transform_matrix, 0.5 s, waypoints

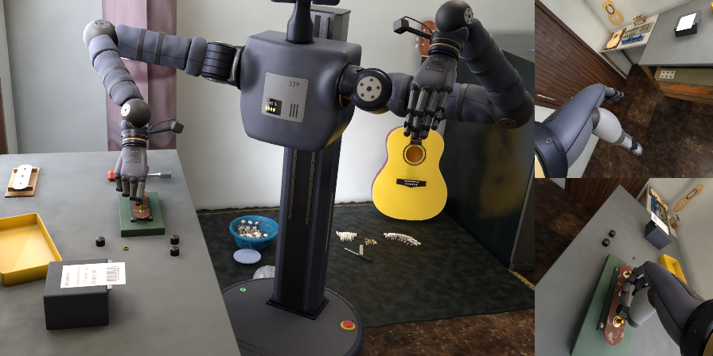R 470 -208 37, 0 -1 -100, 85 52 -1, 1, tips 17 35 106, 19 57 108, 7 44 64, -10 41 57, -21 40 52. L 374 410 346, 0 0 -100, -100 0 0, 96, tips 15 12 123, 21 -106 124, 4 -106 125, -13 -107 122, -28 -104 102. Camera 1607 669 740, -83 -39 -40, -45 89 6
right matrix: -0.524 0.852 -0.003 0.470 0.852 0.524 -0.006 -0.208 -0.004 -0.006 -1.000 0.037; gripper: 0.001; thumb: 0.017 0.035 0.106; index: 0.019 0.057 0.108; middle: 0.007 0.044 0.064; ring: -0.010 0.041 0.057; little: -0.021 0.040 0.052
left matrix: 0.000 -1.000 -0.001 0.374 -1.000 0.000 0.000 0.410 0.000 0.001 -1.000 0.346; gripper: 0.096; thumb: 0.015 0.012 0.123; index: 0.021 -0.106 0.124; middle: 0.004 -0.106 0.125; ring: -0.013 -0.107 0.122; little: -0.028 -0.104 0.102

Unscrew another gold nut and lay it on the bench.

right matrix: -0.873 0.488 -0.006 0.470 0.488 0.873 -0.007 -0.207 0.001 -0.009 -1.000 0.036; gripper: 0.000; thumb: 0.018 0.041 0.103; index: 0.020 0.051 0.105; middle: 0.007 0.045 0.063; ring: -0.011 0.042 0.056
left matrix: 0.001 -1.000 -0.001 0.374 -1.000 -0.001 -0.001 0.410 0.001 0.001 -1.000 0.346
